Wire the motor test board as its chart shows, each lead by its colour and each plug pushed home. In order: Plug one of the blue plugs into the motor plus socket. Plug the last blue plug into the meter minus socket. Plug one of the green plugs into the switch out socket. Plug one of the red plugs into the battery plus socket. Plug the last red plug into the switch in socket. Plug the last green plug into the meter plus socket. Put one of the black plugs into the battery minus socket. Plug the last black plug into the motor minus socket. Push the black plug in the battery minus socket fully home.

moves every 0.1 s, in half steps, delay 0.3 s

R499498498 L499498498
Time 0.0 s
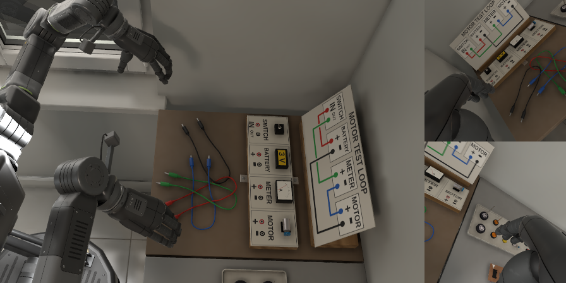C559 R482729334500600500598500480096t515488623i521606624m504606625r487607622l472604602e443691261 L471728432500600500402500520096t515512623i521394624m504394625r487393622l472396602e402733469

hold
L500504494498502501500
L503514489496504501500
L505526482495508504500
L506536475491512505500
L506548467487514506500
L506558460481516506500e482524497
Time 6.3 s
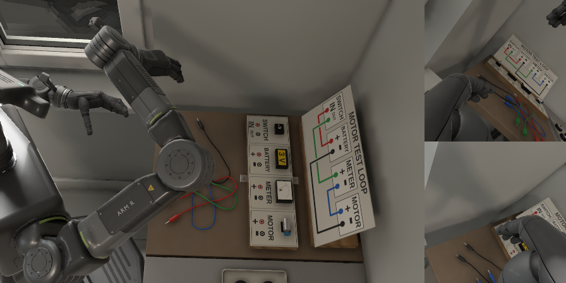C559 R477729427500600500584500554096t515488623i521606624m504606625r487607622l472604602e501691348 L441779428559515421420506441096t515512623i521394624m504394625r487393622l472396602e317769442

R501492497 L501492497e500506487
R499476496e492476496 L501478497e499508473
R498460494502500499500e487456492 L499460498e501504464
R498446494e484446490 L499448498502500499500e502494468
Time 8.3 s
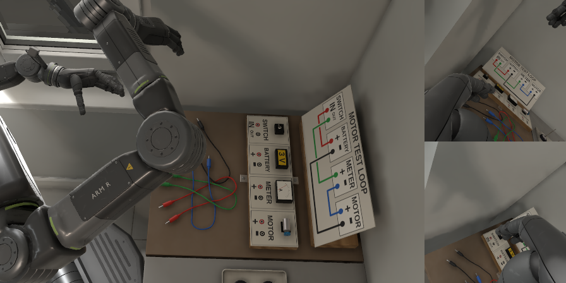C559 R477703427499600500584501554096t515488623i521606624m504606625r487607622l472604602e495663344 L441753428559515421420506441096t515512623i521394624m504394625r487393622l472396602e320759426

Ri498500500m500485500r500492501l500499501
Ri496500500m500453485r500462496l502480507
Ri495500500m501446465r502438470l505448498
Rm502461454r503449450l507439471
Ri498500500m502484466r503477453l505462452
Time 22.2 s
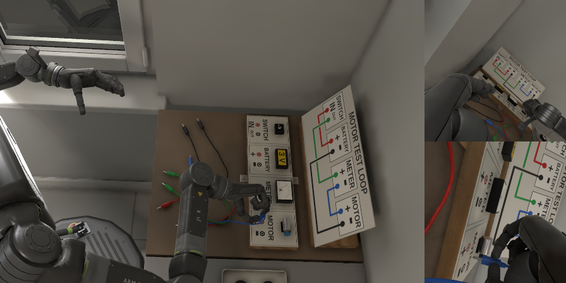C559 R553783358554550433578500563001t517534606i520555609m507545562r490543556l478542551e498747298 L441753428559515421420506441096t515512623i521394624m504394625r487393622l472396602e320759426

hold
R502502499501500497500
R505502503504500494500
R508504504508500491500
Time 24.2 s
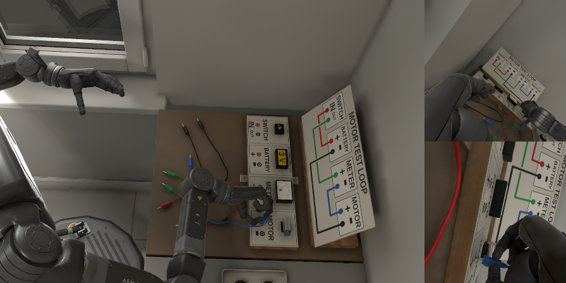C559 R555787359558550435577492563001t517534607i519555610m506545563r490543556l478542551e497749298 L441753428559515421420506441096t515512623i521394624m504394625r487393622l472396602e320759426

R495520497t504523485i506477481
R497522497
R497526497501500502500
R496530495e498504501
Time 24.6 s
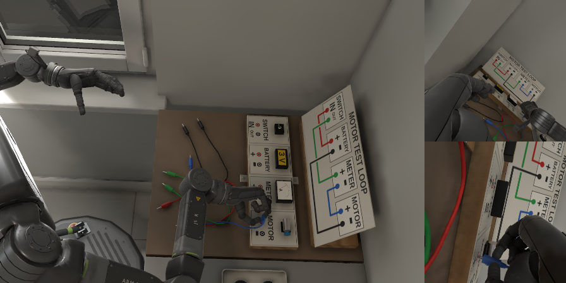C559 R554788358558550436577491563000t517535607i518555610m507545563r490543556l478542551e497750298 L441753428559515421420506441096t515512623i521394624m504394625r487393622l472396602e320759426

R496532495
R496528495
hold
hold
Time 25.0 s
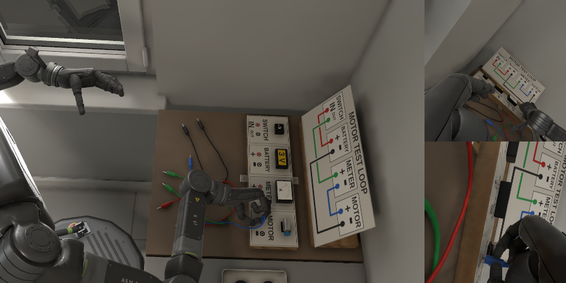C559 R554790359558550436577490563000t515536606i518556610m507545563r490543556l478542551e496750298 L441753428559515421420506441096t515512623i521394624m504394625r487393622l472396602e320759426

hold
R497508497t503511494i503486492
R500502500t500499500i500499500
R500498500i500501500
R500496500t500498500i500502500
R500494500t500498500i500502500
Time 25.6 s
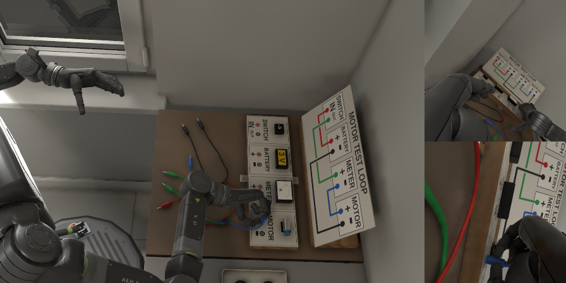C559 R554791359558550436577490563000t515536606i518557610m507545563r490543556l478542551e496751298 L441753428559515421420506441096t515512623i521394624m504394625r487393622l472396602e320759426

R497490503t500497500i500502500
R487480513t501492502i499509498m500499504r500498504l500499502
R476470525503502501500t502493500i499509497m500499506r500499504l501498505
R460460538517508513500t502497500i499505498m500500506r500500505l500499504
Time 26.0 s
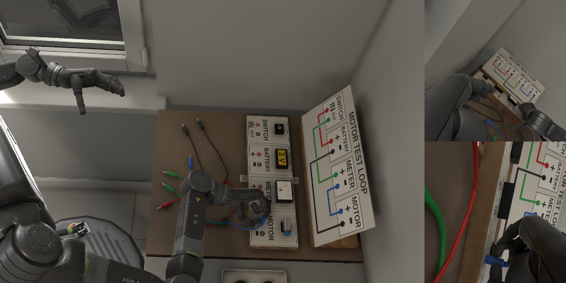C559 R554791359558550436578491563003t515534606i518559611m507545563r490543556l478542551e496750298 L441753428559515421420506441096t515512623i521394624m504394625r487393622l472396602e320759427

R447454549535514529500i500500499m500500506r500499504
R436456555547518535500m500499505r500500503l500500502e497506530
R431466554552518536500r500500502e491512530
R426474556553518533500m500500502r500500502l500500502e482520529
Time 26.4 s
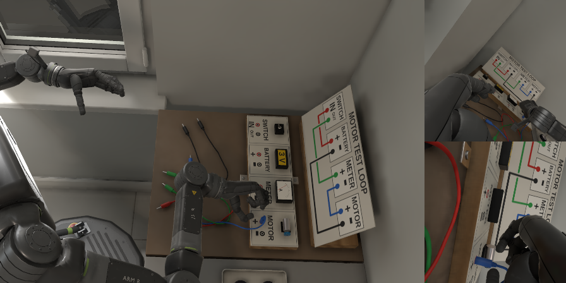C559 R549786363555555437579491561014t516527606i517568608m506544569r490542560l478540555e497751301 L441753428559515421420506441096t515512623i521394624m504394625r487393622l472396602e320759427

R423482555553520533500e475530527
R423488553554520531500r500500502l501500502
R422498551554520529500r500499501
R425504548554518524500r500499501
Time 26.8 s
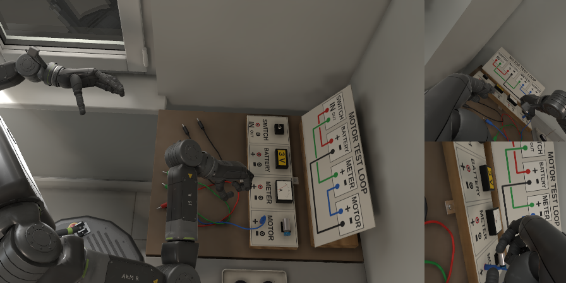C559 R534779375531584456587493548012t517528606i517567608m507543574r490541564l478540557e495753307 L441753428559515421420506441096t515512623i521394624m504394625r487393622l472396602e320759426

R427510547558518523500r500499501l500499501
R432516543559520521500
R437522540559520519500
R445530533560518516500e424546462
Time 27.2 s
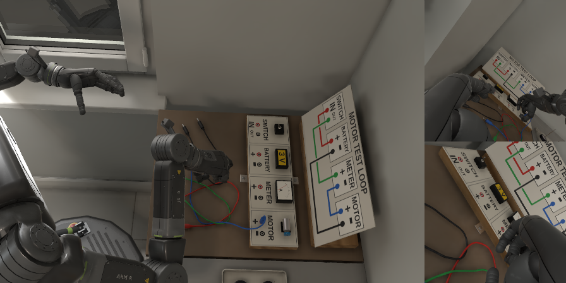C559 R517779386508599488594496534012t517528606i517567608m507544574r490541565l479540559e487761310 L441753428559515421420506441096t515512623i521394624m504394625r487393622l472396602e320759426

R454534528559518514500
R470532518550516511500
R483524512536510507500
R493514504520506502500
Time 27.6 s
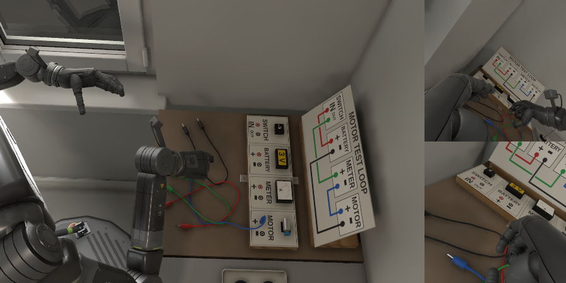C559 R503783396495596529598499520012t517528606i517567608m507544574r490540566l478539560e472772306 L441753428559515421420506441096t515512623i521394624m504394625r487393622l472396602e320759427

hold
hold
hold
R511512513501504502500
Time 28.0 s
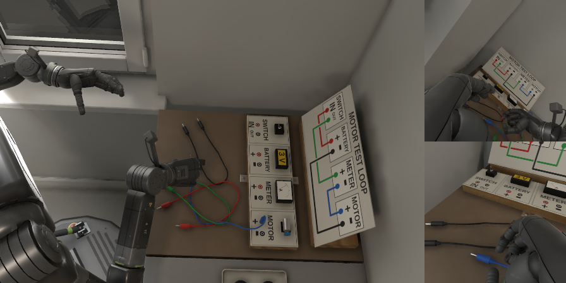C559 R498788400494584554599500511012t517528606i517567608m507544574r490540566l478539560e461777299 L441753428559515421420506441096t515512623i521394624m504394625r487393622l472396602e320759427

R518524523501506502500
R521542527500508500500
R520550523499508498500
R513548515
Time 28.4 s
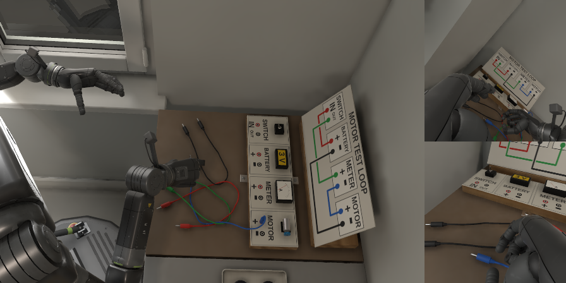C559 R498788401494584554599500510012t517528606i517567608m507544574r490540566l478539560e461777299 L441753428559515421420506441096t515512623i521394624m504394625r487393622l472396602e320759427

R506536506e496500501
R503526501
R504516499
hold
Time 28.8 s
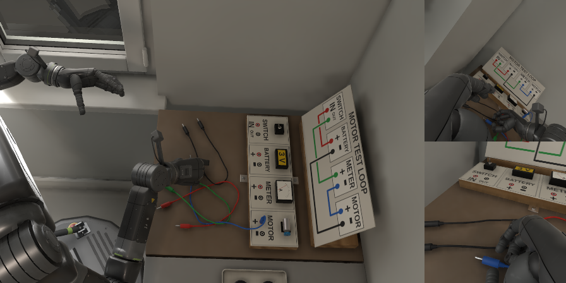C559 R502797406497584554600500505012t517528606i517567608m507544574r490540566l478539560e458778304 L441753428559515421420506441096t515512623i521394624m504394625r487393622l472396602e320759426

R502504499
R502504499501500502500
hold
hold
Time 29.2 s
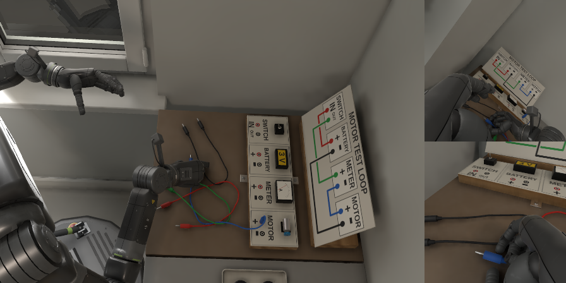C559 R502801406498584554600500505012t517528606i517567608m507544574r490540566l479539560e458778303 L441753428559515421420506441096t515512623i521394624m504394625r487393622l472396602e320759426

Rt501505500i501495500
R503504501
Ri500495500
R501504502i500495500
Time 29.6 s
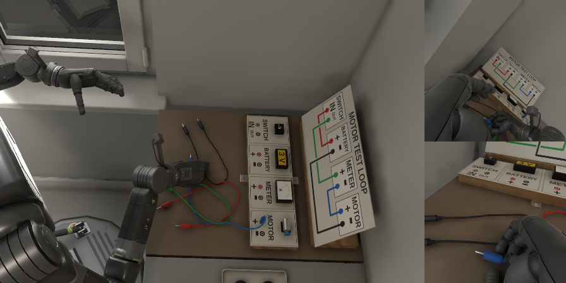C559 R502801406497584554600500505012t517528606i517566608m507544574r490540566l479539560e458778303 L441753428559515421420506441096t515512623i521394624m504394625r487393622l472396602e320759426

Ri501495500
Rt500501500i501495500
R502504499t500503500i501495500
R501502497t500499500i500499500
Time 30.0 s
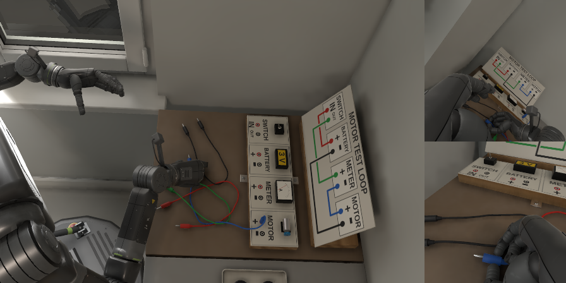C559 R502801406497584554600500505003t518533606i518560608m507544574r490540566l479539560e458778304 L441753428559515421420506441096t515512623i521394624m504394625r487393622l472396602e320759426

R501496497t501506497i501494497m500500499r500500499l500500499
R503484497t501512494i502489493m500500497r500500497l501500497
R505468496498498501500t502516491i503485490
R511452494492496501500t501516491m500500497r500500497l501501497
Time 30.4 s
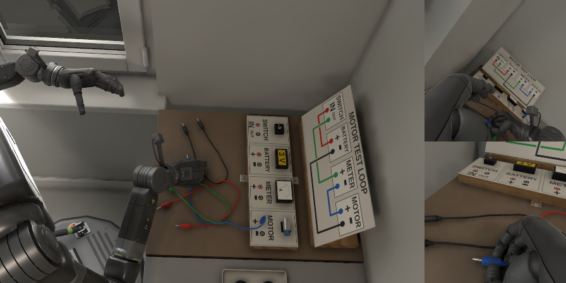C559 R502801406497584554600500505002t518533607i519557608m507544574r490540566l479539560e458778304 L441753428559515421420506441096t515512623i521394624m504394625r487393622l472396602e320759426

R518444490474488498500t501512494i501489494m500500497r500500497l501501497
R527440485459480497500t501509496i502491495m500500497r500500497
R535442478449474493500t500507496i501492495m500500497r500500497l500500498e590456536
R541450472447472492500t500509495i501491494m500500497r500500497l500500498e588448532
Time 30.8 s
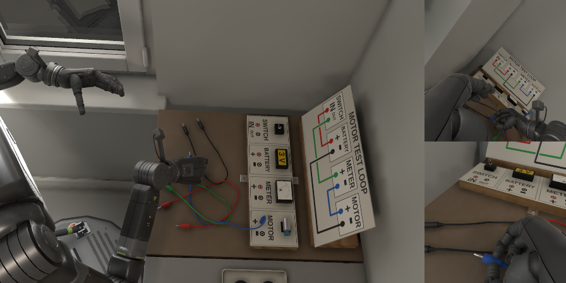C559 R503794405496586551600500507000t518535606i519556608m507544570r490540562l479539556e460777304 L441753428559515421420506441096t515512623i521394624m504394625r487393622l472396602e320759426

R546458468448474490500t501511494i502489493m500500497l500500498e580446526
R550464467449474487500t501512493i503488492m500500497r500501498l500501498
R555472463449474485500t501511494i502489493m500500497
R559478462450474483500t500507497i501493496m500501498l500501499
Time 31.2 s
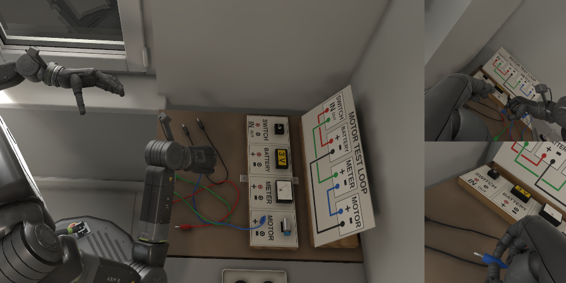C559 R510784399496598518597500524000t518535606i519556608m507544566r490540559l479540553e476769311 L441753428560515421420506441096t515512623i521394624m504394625r487393622l472396602e320759426

R561486461451474480500r499501499l500501499
R562492463453474478500
R563498462453474473500r500501499
R564504464455474473500t501508496i502492495r500502499
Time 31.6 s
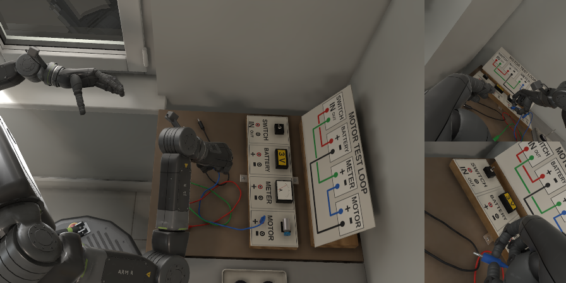C559 R521778391507598483591500542000t518535606i520556608m507545563r490541557l479541551e489759314 L441753428559515421420506441096t515512623i521394624m504394625r487393622l472396602e320759426

R564510464457474470500
R561514469458474469500
R559520474460472467500t500509495i501490494
R556524478462474466500t500508496i500492495
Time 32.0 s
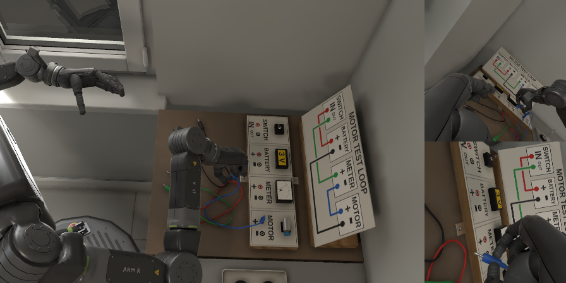C559 R535778382530585456582500557000t518535606i519556608m507545563r490542556l478542551e496751313 L441753428559515421420506441096t515512623i521394624m504394625r487393622l472396602e320759426

R545524483469478470500t501509495i502491494e508490485
R536522488477482474500t501507497i502493496e505492490
R530520494487488485500
R524520496t500507497
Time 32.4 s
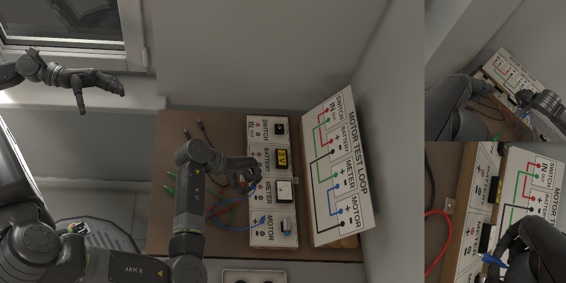C559 R548781377556560444570501571000t518535606i518556608m507545563r490543556l478542551e498748309 L441753428559515421420506441096t515512623i521394624m504394625r487393622l472396602e320759426

R514512498i501492496
hold
hold
hold
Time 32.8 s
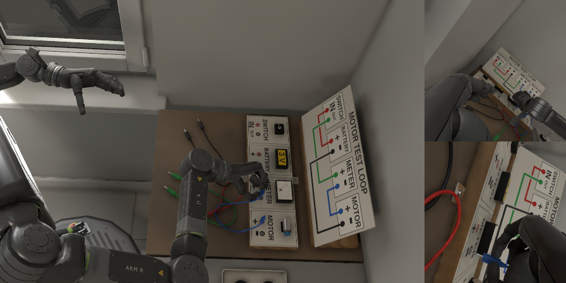C559 R554785376565550443565501576000t518535606i520556608m507545563r490543556l478542551e499747308 L441753428559515421420506441096t515512623i521394624m504394625r487393622l472396602e320759426

hold
hold
hold
hold
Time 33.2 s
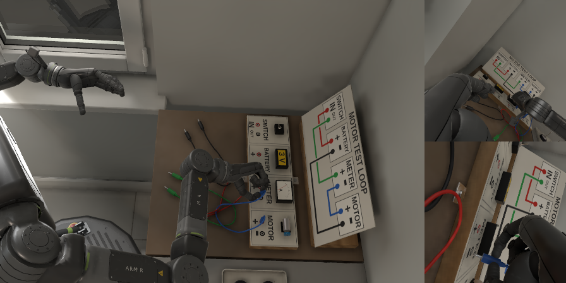C559 R554785376565550443565501576001t518535607i520556609m507545563r490543556l478542551e499747308 L441753428559515421420506441096t515512623i521394624m504394625r487393622l472396602e320759426

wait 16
R506500498503500497500
R510500499504500492500
R514502498503500491500
R512502498504500492500
R508502498
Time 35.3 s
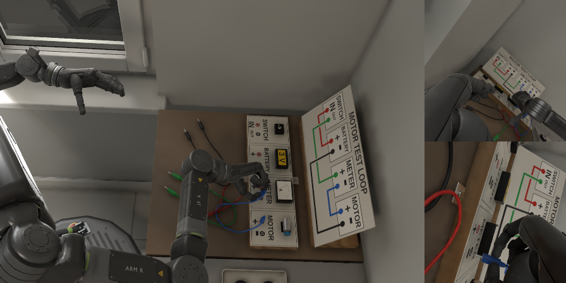C559 R554785376566550444565499576001t518535607i520556609m507545563r490543556l478542551e499747308 L441753428559515421420506441096t515512623i521394624m504394625r487393622l472396602e320759426

R504504499
R502504499
R500506500
R500506500
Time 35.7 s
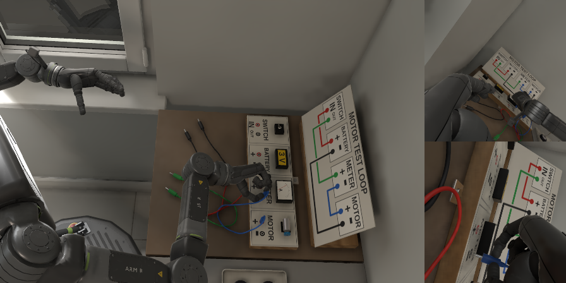C559 R556786376568548445565494576001t518535607i520556609m507545563r490543556l478542551e499748307 L441753428559515421420506441096t515512623i521394624m504394625r487393622l472396602e320759426

R500506500
hold
hold
Rt501510495i500490494
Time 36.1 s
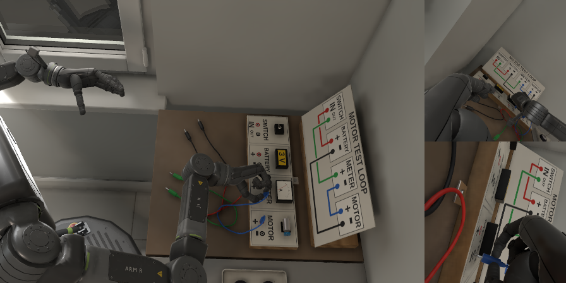C559 R556787376568548445565494576001t518535607i520556609m507545563r490543556l478542551e498748307 L441753428559515421420506441096t515512623i521394624m504394625r487393622l472396602e320759426

Rt501511494i500489493
Rt502513493i502488492
Rt502514492i502486491
Rt502513493i502488492
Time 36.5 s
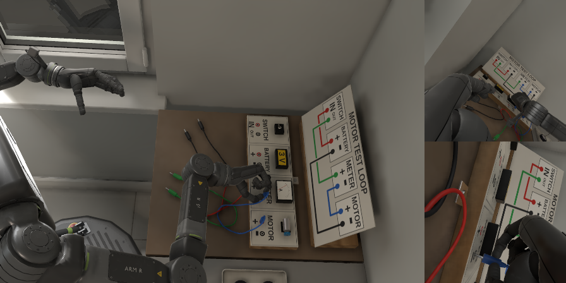C559 R556787376568548445565494576000t517535606i519556609m507545563r490543556l478542551e498748307 L441753428559515421420506441096t515512623i521394624m504394625r487393622l472396602e320759426

Rt502514492i503486491
R500500500
R496502501t502513493i503488492
R494504502t501511494i502489493
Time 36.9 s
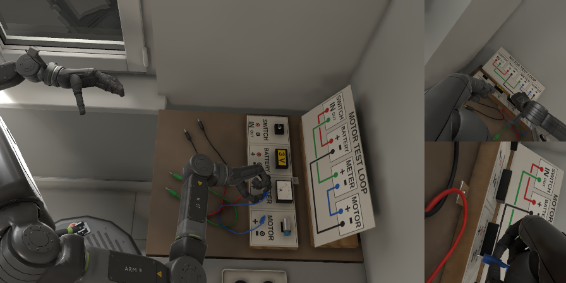C559 R556787376568548445565495576000t517535606i518556609m507545563r490543556l478542551e498749307 L441753428559515421420506441096t515512623i521394624m504394625r487393622l472396602e320759426

R494506502t501510495i502490494
R496506501
Ri500490494
Rt502509496i502491495
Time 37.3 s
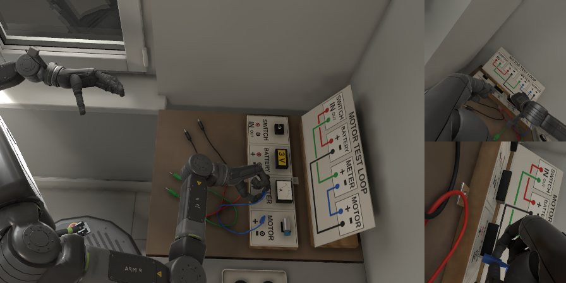C559 R555787376568548445565494576000t517535606i521556609m507545563r490543556l478542551e498749308 L441753428559515421420506441096t515512623i521394624m504394625r487393622l472396602e320759426

hold
Rt502508496
hold
Rt502510495i502489494
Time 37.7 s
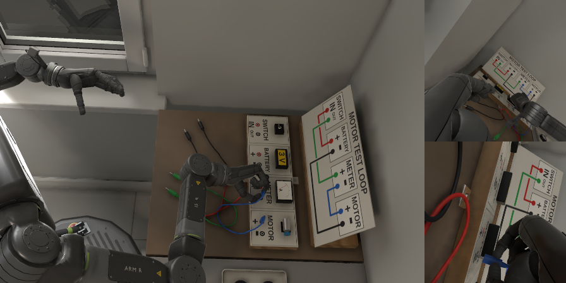C559 R555788376568548445565494576000t517535606i519556609m507545563r490543556l478542551e498749308 L441753428559515421420506441096t515512623i521394624m504394625r487393622l472396602e320759426

R499506498t503517490i504483488m500500501r500500501l500500501
R499512498t503522486i504479484
R497516497
R497520497t504522486m500500499r500500499
R499522496l500500499
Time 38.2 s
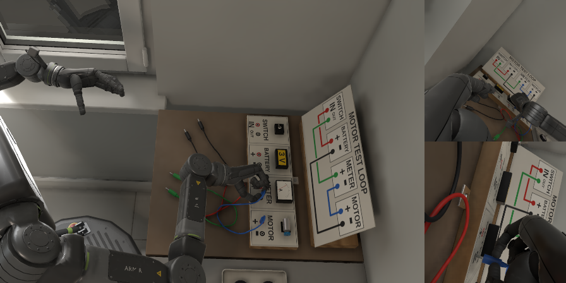C559 R555788376568548445565494576000t517535606i519556609m507545563r490543556l478542551e498749308 L441753428559515421420506441096t515512623i521394624m504394625r487393622l472396602e320759426

R499528496
R498530494
R498532494
hold
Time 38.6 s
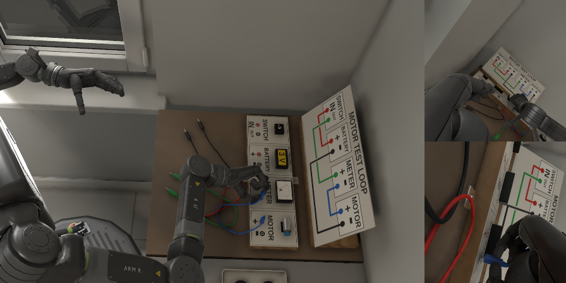C559 R555789376568548445565493576000t516536606i518556609m507545563r490543556l478542551e497750308 L441753428559515421420506441096t515512623i521394624m504394625r487393622l472396602e320759426

R498524494
hold
hold
hold
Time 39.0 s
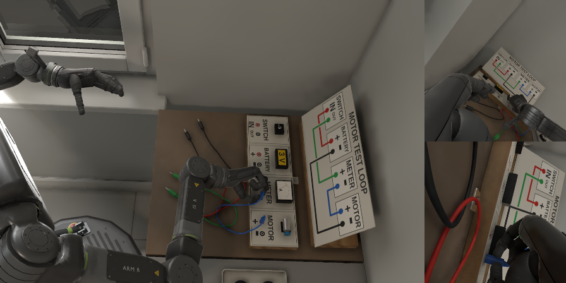C559 R555791376569548445565493575000t515536606i518557609m507545563r490543556l478542551e497751308 L441753428559515421420506441096t515512623i521394624m504394625r487393622l472396602e320759426

R501512496t503511494i503487492
R502502499t501500500i500499500
R502498499t500499500i500501500
R501496497t500498500i500502500
R501492497t500498500i500502500
